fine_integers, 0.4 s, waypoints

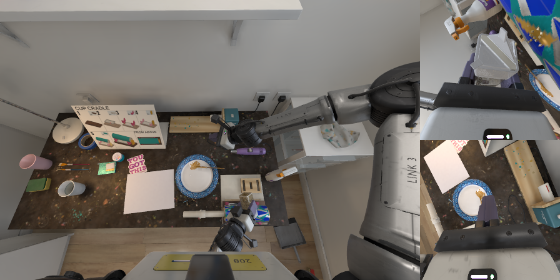R 444 -16 302, 18 69 -70, 97 -25 0, 0. L 175 -167 194, 65 -59 -49, 5 67 -74, 45. Base. Head 0 69. Camera 216 0 864, 36 0 -93, 0 -100 0
44368,-1615,30223,-20005,-15560,-8366,0,17458,-16702,19378,-3161,22417,-10181,4458,0,0,0,2,11990

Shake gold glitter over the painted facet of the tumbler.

44381,-1616,30228,-20003,-15562,-8364,0,18340,-16436,19500,-7438,24824,-12378,3479,0,0,-1,-4,11990
